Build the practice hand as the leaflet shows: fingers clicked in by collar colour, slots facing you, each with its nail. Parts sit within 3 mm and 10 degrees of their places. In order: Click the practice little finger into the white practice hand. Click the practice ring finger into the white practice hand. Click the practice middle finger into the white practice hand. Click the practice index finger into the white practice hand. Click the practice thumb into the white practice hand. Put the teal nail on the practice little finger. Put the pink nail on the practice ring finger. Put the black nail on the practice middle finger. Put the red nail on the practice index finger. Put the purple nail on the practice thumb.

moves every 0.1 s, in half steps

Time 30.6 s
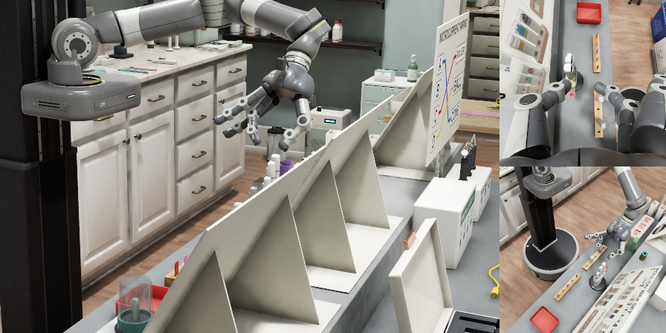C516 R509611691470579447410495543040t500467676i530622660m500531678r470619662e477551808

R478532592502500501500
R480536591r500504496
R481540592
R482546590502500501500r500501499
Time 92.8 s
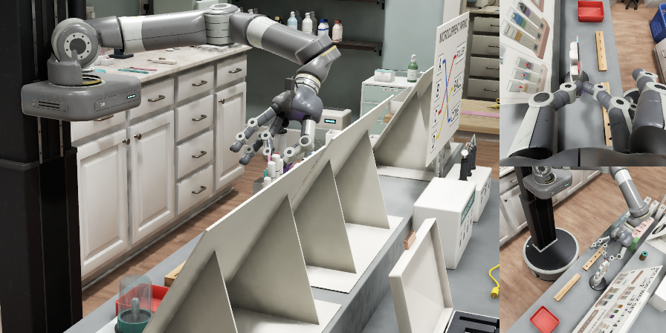C516 R514622688467574442412498547000t500489675i530595676m500508677r470594676e479563809

R500500500
hold
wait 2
R500508500
R500516500499500502500
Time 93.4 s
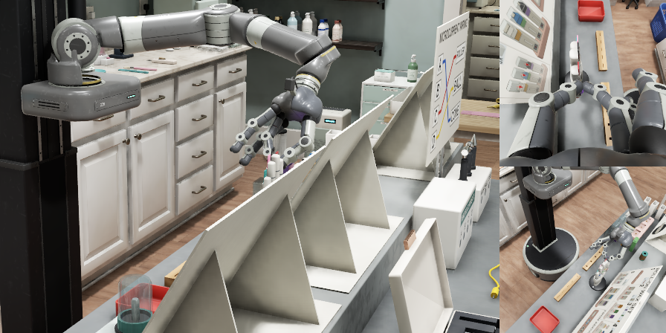C516 R514622688468575442412498547000t500489675i530595676m500508677r470594676e479564809

R503516499
R504512498
R504512498
R504512498
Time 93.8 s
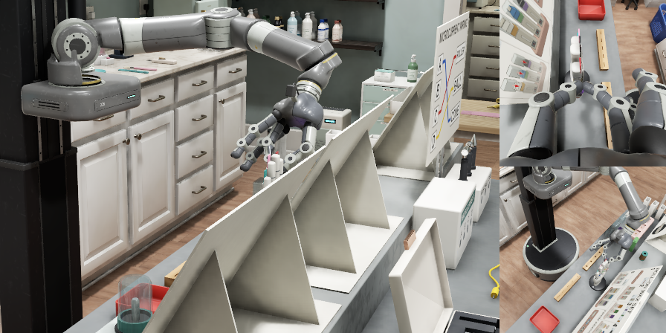C516 R515626688467574441412498547000t500489675i530595676m500508677r470594676e479566808

R503508499
R502506501499498497500
R502504501
R503502499499500497500
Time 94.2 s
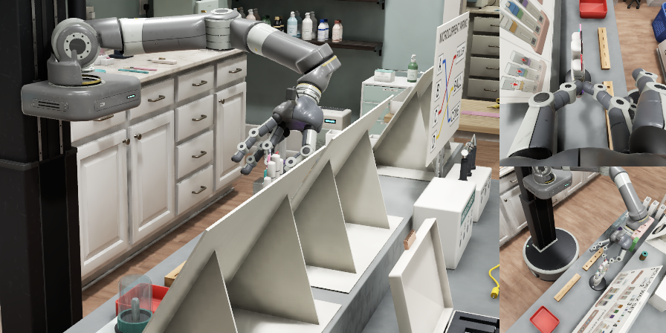C516 R515627688468574441411499546000t500489675i530595676m500508677r470594676e479567808

R501502498499500497500
R501502498499500497500
R502504501
R501508498498500499500
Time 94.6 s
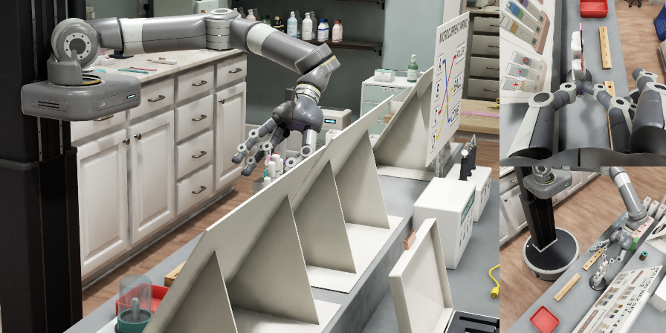C516 R515628688469574441411500546000t500489675i530595676m500508677r470594676e479567809

hold
hold
hold
Rt500508496m500486493
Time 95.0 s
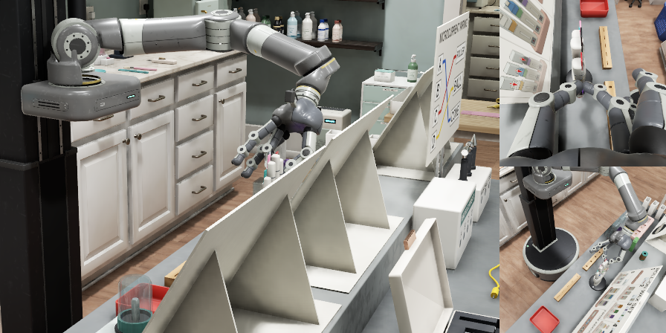C516 R515629688469574440411501546000t500489675i530595676m500508677r470594676e479568809

Rt500501500m500499500
Rt500498500m500501500
R500500500t500497500m500502500
Rt500496499m500503499
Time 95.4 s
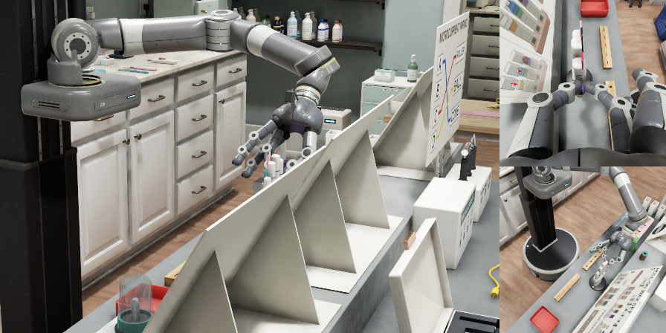C516 R515629688470574440411501546001t500487675i530595676m500511678r470594676e479567809

Rt500492500i500508496m500508500r500509496
Ri500516491m500509500r500519490
Ri500517491m500506501r500518490
Ri500516490r500516489
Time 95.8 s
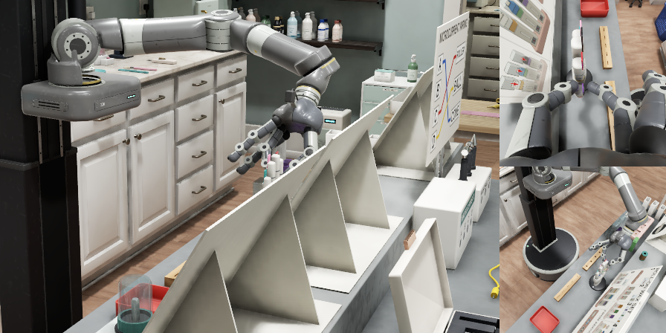C516 R515629688470574440411501546016t500480675i530608669m500519678r470610668e479567809

Rt500498500i500513491r500513491
Ri500511491r500510493
Rr500506495
Ri500504496
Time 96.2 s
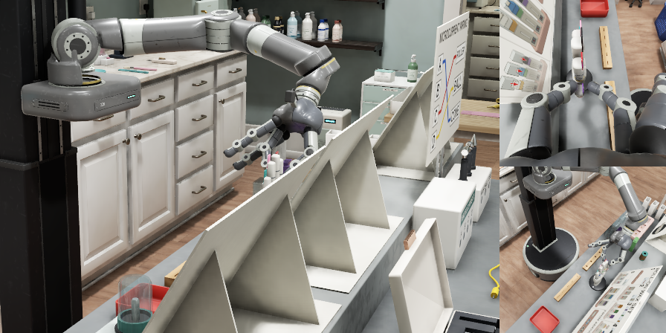C516 R515629688470574440411501546018t500478675i530623658m500519678r470623659e479567809

Rr500502498
hold
R500492500
R500478500
R501460503
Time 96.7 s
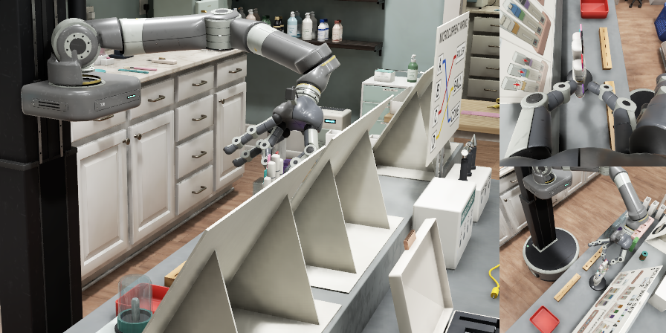C516 R515627688470574440411501546018t500478675i530624657m500519678r470625657e479566809

R501448506
R505434510
R507418516
R498412527t500491500m500509500
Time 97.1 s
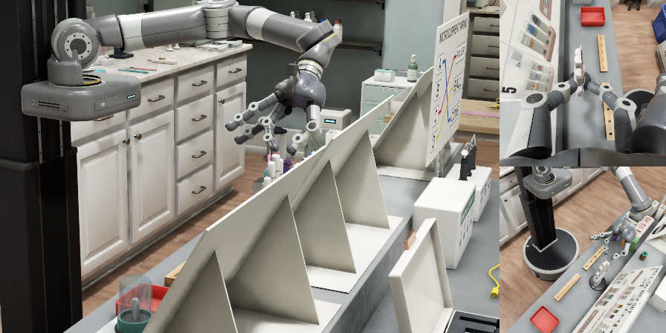C516 R516612690470574440411501546018t500478675i530624657m500519678r470625657e478558810

R484416542t500483500m500517500
R465434556t500480500m500520500
R448458569
R438474574t500492500e463480587
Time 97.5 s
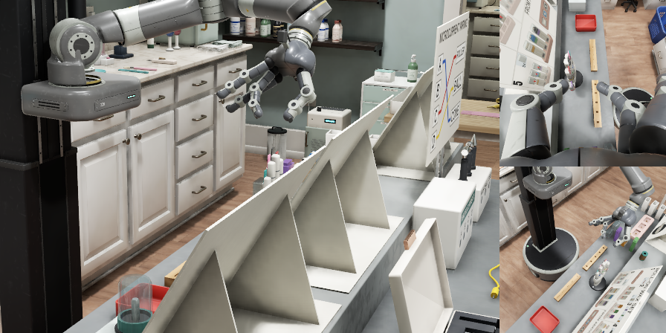C516 R509597702471574440411501546054t500460676i530624657m500538678r470625657e472549824

R435480575e459486585
R441484569e458486575
R449486560e462490561
R460490546
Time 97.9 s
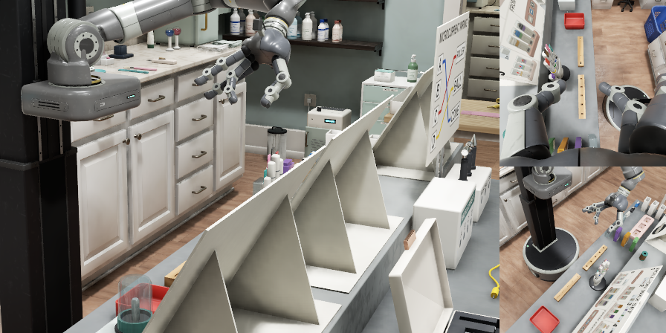C516 R496593717471574440411502545060t500458676i530624657m500541678r470625657e462545841

R471494532
R482496517
R493498507
hold
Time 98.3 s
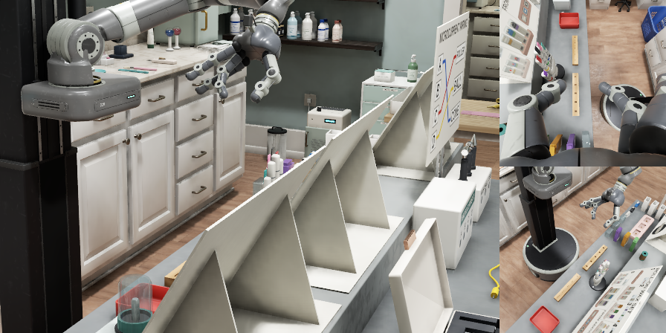C516 R492592722470574440411501546060t500458676i530624657m500541678r470625657e459544846

hold
hold
hold
hold
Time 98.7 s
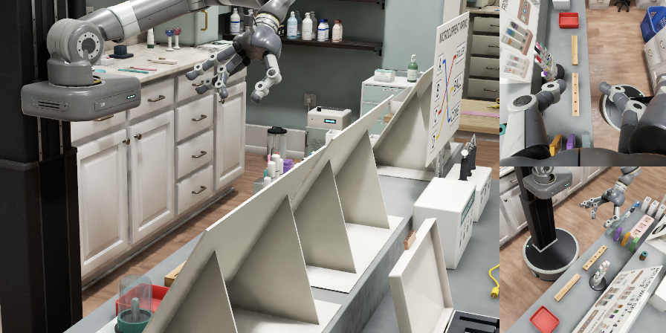C516 R492592722470574440411501546060t500458676i530624657m500541678r470625657e459545846

hold
hold
hold
hold
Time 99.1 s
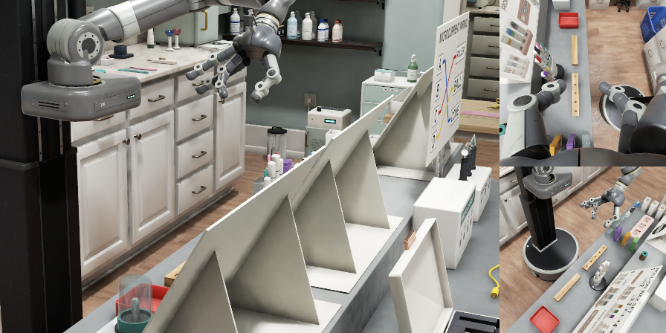C516 R492592722470574440411501546060t500458676i530624657m500541678r470625657e459545846

done
